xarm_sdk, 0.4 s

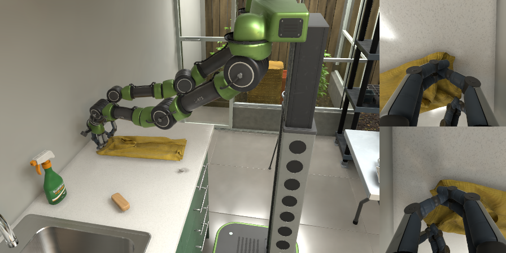R 788 -57 174, -1 0 -100, -91 -41 1, 0, tips 0 3 138, 12 -2 140, -12 -3 140. L 782 52 174, -1 1 -100, 91 -41 -1, 0, tips 0 -3 138, 12 4 140, -12 4 140. Base. Camera 31 1168 994, 22 -84 -50, -97 -23 -5
right.set_servo_cartesian([788.0, -56.7, 174.4, 179.6, 0.0, -65.8])
right.set_gripper_position(0)
right.move_thumb(0.0, 2.5, 138.1)
right.move_index(11.5, -2.4, 140.2)
right.move_middle(-11.5, -2.9, 139.8)
left.set_servo_cartesian([782.5, 52.2, 173.8, -179.5, -0.2, 66.1])
left.set_gripper_position(0)
left.move_thumb(0.0, -3.4, 138.0)
left.move_index(11.5, 3.7, 140.0)
left.move_middle(-11.5, 3.9, 139.6)
base.move(0.0, 0.0, 0.0)

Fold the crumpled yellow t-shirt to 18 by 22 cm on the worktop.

right.set_servo_cartesian([793.4, -53.3, 175.1, 178.8, 0.0, -65.8])
right.set_gripper_position(306)
right.move_thumb(0.0, -33.3, 144.7)
right.move_index(11.5, 31.4, 147.0)
right.move_middle(-11.5, 32.3, 146.7)
left.set_servo_cartesian([787.6, 48.7, 174.1, -178.9, -0.1, 66.1])
left.set_gripper_position(272)
left.move_thumb(0.0, 28.4, 145.0)
left.move_index(11.5, -30.6, 147.9)
left.move_middle(-11.5, -27.9, 147.7)
base.move(-0.1, 0.0, 0.0)
